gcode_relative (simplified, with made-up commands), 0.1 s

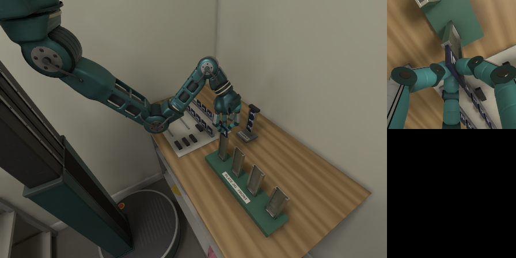R 510 -172 1058, -1 -5 -100, -56 83 -3, 2, tips 0 -7 151, 12 7 152, -6 4 151. Base. Camera 191 -587 1551, 29 66 -69, 89 -45 -5

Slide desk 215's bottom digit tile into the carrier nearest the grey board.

G91 G1 X-0.5 Y-1.9 Z-4.5 A2.5 B0.0 C0.0 S0.3
